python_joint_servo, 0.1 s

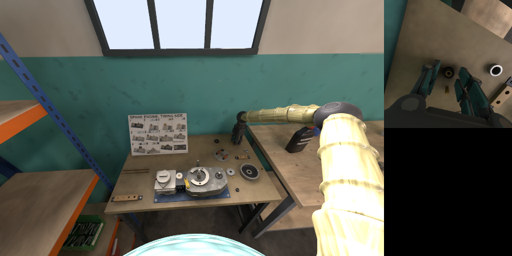R joints 103 41 43 73 -66 -57 -78, 875 -423 849, 0 0 -100, -99 -16 0, 44. Torso joints 714. Camera 137 -8 1575, 79 -6 -61, -7 -100 0
arm.servo_j([1.794, 0.709, 0.753, 1.273, -1.153, -1.001, -1.363])
arm.gripper.move(0.044)
torso.move(0.714)

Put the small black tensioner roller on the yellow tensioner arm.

arm.servo_j([1.787, 0.711, 0.758, 1.273, -1.160, -0.998, -1.360])
